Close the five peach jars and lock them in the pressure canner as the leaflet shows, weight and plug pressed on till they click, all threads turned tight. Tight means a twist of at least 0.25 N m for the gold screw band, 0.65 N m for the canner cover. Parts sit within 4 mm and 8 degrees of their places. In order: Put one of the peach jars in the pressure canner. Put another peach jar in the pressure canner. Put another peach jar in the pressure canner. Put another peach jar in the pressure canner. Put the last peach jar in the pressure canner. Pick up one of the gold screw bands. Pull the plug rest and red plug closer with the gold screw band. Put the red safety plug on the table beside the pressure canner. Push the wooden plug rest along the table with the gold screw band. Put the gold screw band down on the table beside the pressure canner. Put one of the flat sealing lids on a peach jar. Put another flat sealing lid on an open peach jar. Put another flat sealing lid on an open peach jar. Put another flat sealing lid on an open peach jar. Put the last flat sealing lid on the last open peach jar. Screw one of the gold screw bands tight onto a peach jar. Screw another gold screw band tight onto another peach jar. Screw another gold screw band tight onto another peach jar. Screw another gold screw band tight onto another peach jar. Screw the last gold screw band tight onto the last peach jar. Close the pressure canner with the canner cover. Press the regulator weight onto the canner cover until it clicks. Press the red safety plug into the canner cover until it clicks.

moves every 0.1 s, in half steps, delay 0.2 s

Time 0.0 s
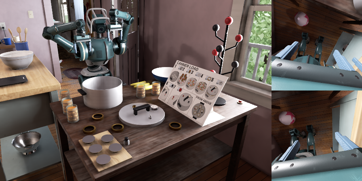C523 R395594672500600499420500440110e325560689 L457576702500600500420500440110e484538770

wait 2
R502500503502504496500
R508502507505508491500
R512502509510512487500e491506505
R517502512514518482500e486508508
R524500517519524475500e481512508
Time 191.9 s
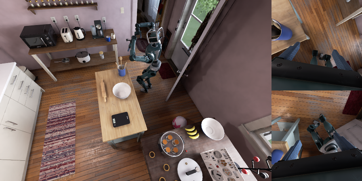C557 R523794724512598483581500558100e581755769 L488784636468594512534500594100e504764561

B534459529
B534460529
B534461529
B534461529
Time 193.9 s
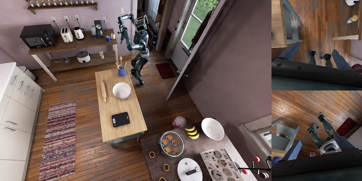C557 R452794777518598489555500584100e489755840 L451784682466594499497500600100e494764618

B513484511
B511486510
B510488509
B508490507
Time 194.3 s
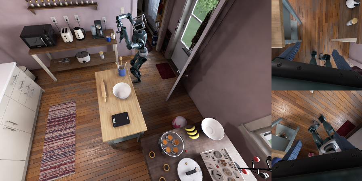C557 R444795781518598490551500586100e478755846 L447784686466594498493500600100e491764624

B506493505
B504495504
B503497502
hold
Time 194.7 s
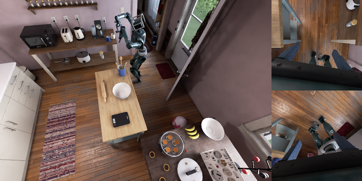C557 R439795783518598490549500587100e472755848 L444784688466594497491500600100e490764627

hold
hold
hold
B502500500
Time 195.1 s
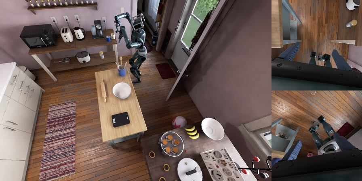C557 R438794783518598490549500587100e470755849 L443784689466594497490500600100e490764628

B506501500
B511502500
B516504500
B521505500
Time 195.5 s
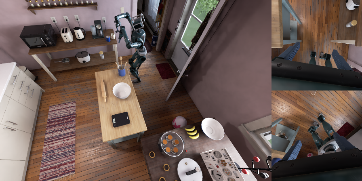C557 R437794783518598490549500587100e469755849 L443784689466594497490500600100e489764627

B526506500
B532506501
B536507501
B541508500
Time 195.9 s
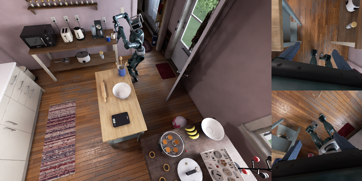C557 R429794780518598490549500587100e461755846 L434784686466594497490500600100e481764625

B544510500
B549511501
B553511501
B556512500
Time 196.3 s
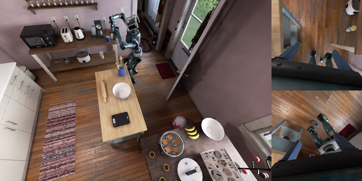C557 R413794775518598490549500587100e445755841 L418784681466594497490500600100e464764620

B559513500
B562513501
B565513501
B568514501
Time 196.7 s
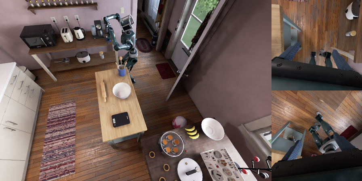C557 R389794767518598490549500587100e421755833 L395784673466594497490500599100e441764612

B570515500
B571515500
B572516501
B573516501
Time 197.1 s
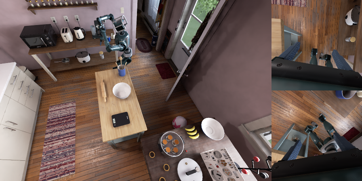C557 R361794758518598490549500587100e393755824 L367784664466594497490500599100e414764603

B575516501
B575516501
B574516501
B574515500
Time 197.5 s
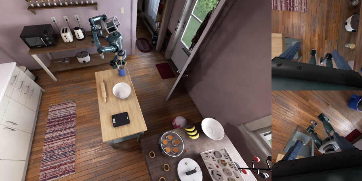C557 R331794748518598490548500588100e362755814 L337784654466594497490500599100e383764593

B573515500
B572515501
B570515501
B568515501
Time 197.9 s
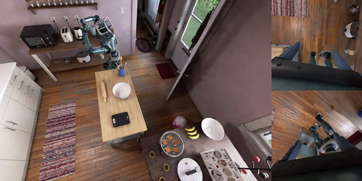C557 R300794738518598490548500588100e331755804 L306784643466594497489500599100e353764583

B565514500
B563513500
B561513501
B557512501
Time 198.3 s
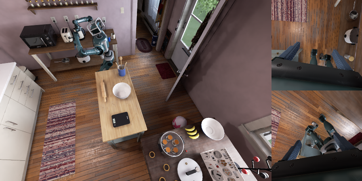C557 R271794728518598490548500588100e303755794 L277784634466594497489500599100e325764573

B553511501
B549510500
B546510500
B542509500
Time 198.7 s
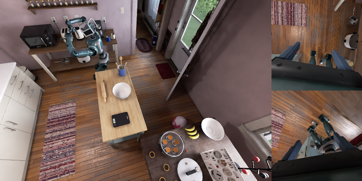C557 R247795720518598490548500588100e279755786 L253784626466594497489500599100e301764565

B537508501
B532507501
B527506500
B522505500
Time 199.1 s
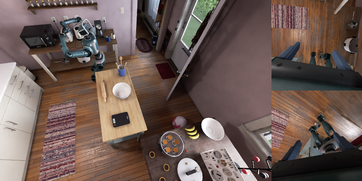C557 R229795714518598490548500588100e261755780 L236784620466594497489500599100e283764560

B517504500
B512502500
B507501500
B503500501
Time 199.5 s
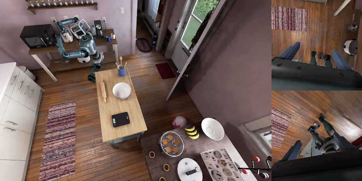C557 R220795710518598490548500588100e251755777 L226784616466594496489500599100e274764556

B503501505
B506501510
B510501517
B515502523
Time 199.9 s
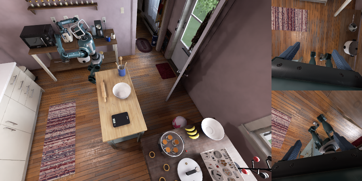C557 R218794710518598490547500588100e249755776 L225784616466594496488500599100e272764555

B518503530
B522503535
B525503541
B528504547
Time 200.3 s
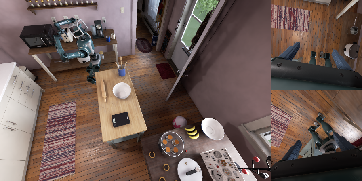C557 R210794702519598491541500591100e237755770 L223784608466594494482500598100e275764551

B531505552
B534506557
B537506562
B540507566
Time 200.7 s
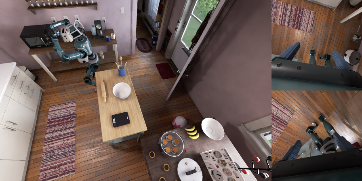C557 R196794684520598494529500596100e213755755 L222784593467594489469500595100e280764544

B542507570
B544508573
B546508577
B548509580
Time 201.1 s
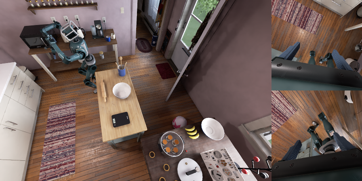C557 R180794656521598498510500600100e183755729 L223784572470594483451500587100e290764534

B549509583
B550509584
B551509585
B552510586
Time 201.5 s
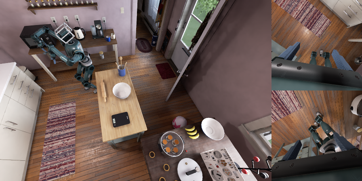C557 R169794618521598503486500599100e154755690 L230784546475594477432500573100e304764526

B552510587
B552510587
B552510586
B551510586
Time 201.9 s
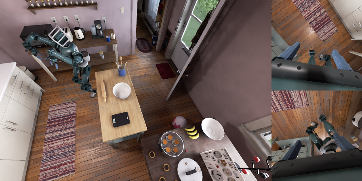C557 R167795575519598508461500592100e135755641 L244784521482594471415500553100e321764521

B550510585
B549509583
B548509580
B547508577
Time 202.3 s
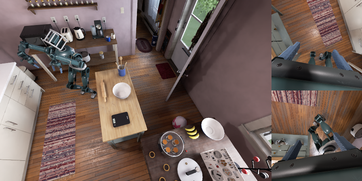C557 R176795533516598513439500579100e128755589 L264784501489594468405500530100e339764520

B545508574
B542507571
B540507567
B537506563
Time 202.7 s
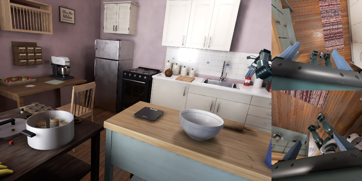C516 R820560681503598479599500512100e892520693 L747549621477594526575500567100e725529547

B535506558
B532505553
B529504548
B525504543
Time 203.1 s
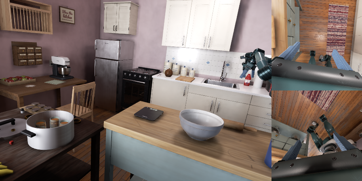C516 R788560684507598480595500530100e857520710 L728549611473594521561500579100e720529535

B522503537
B519503531
B515502525
B511501518
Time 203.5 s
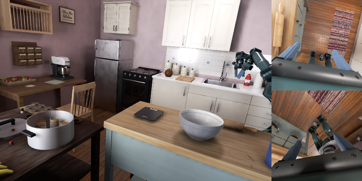C516 R766560682509598481590500543100e831520717 L716549602471594517550500587100e719529526

B507501512
B504500506
hold
hold
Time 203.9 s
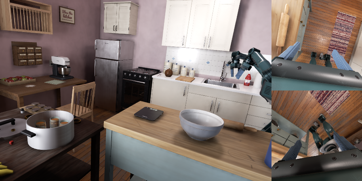C516 R757560681510598482588500548100e819520719 L711549598470594516545500589100e718529522

hold
hold
hold
hold
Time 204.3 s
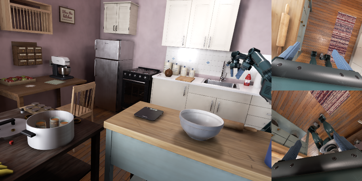C516 R757559681510598482588500548100e819520720 L711549598469594515544500590100e718529522

hold
B501500500
B504500500
B509500500
B514499500
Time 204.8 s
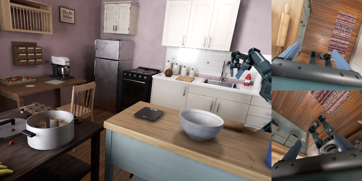C516 R756559681510598482588500548100e819520720 L711549598469594515544500590100e718529522

B518499500
B522499500
B526499500
B530498500
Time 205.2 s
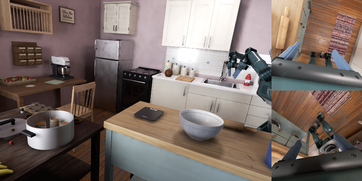C516 R751559684510598482588500548100e814520722 L705549601469594515544500590100e713529524

B534498500
B538498500
B542498500
B546498500
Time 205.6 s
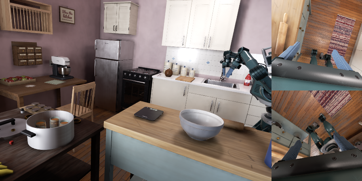C516 R739559690510598482588500548100e803520728 L694549608469594515544500590100e703529530

B549498500
B552497500
B555497500
B558497500
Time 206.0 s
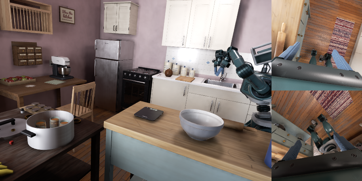C516 R722559700510598482588500548100e786520738 L676549617469594515544500590100e686529540

B561497500
B563497500
B565497500
B568497500
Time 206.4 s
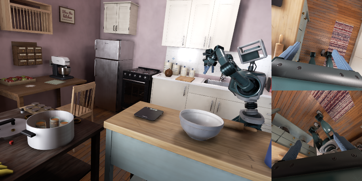C516 R700559712510598482588500548100e765520750 L654549630469594515544500590100e664529552

B570496500
B572496500
B573496500
B574497500
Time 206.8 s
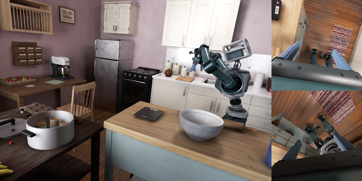C516 R674559727510598482588500548100e740520764 L629549644470594515544500590100e639529566

B575497500
B576496500
B577496500
B577496500
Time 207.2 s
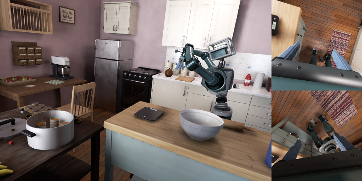C516 R646559742510598482588500548100e712520779 L601549659469594515544500590100e611529581

B577496500
B577496500
B577496500
B576496500
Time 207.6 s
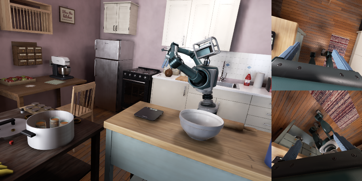C516 R617559758510598482588500548100e683520795 L572549676470594515544500590100e583529597

B575496500
B574497500
B572497500
B570497500
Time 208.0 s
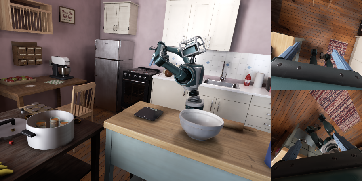C516 R589559774510598482588500548100e655520811 L543549692470594515544500590100e554529613

B569496500
B567496500
B565497500
B562497500
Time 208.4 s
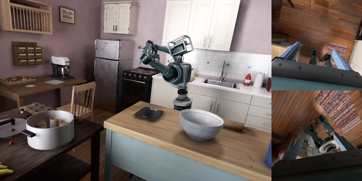C516 R563559789510598482588500548100e628520826 L517549706470594515544500590100e527529628

B559497500
B556497500
B553497499
B550498500
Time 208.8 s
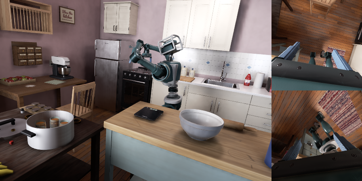C516 R540559802510598482588500548100e605520839 L494549719470594515544500590100e504529641

B547498500
B544498500
B540498500
B535498500
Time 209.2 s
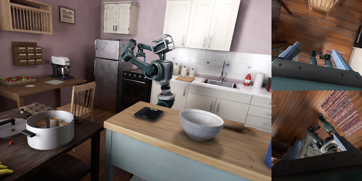C516 R521559812510598482588500548100e586520849 L476549729470594515544500590100e485529652

B531498500
B528499500
B524499500
B520499500
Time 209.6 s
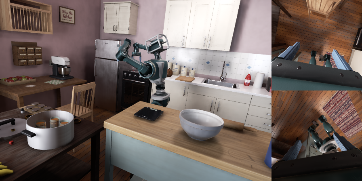C516 R508559819510598482588500548100e572520857 L463549736470594515544500590100e471529659

B515499500
B511499500
B506500500
B503500501
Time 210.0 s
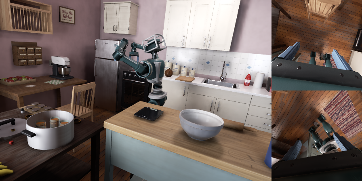C516 R501560823510598482588500548100e564520861 L456549740470594515544500590100e464529664

B504500504
B509501511
B515502519
B522503527
